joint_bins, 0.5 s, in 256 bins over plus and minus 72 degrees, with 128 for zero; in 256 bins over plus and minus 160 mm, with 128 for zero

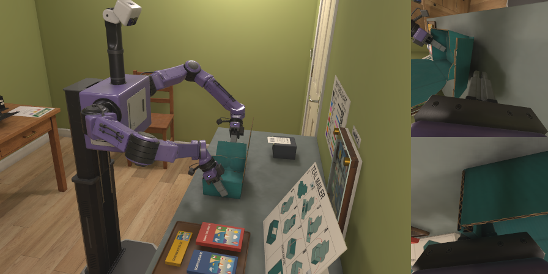R joints 91 39 67 111 -112 -74 108, 536 -117 26, 53 1 -85, -1 100 0, 13. L joints 110 55 38 87 1 -61 3, 521 239 60, 0 -74 -67, -1 67 -74, 5. Torso joints 773. Base. Camera 694 -1317 795, -18 90 -40, 98 21 2

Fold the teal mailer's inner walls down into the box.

128 128 128 128 128 128 128 26 133 121 130 137 124 140 136 94 127 128 128 128
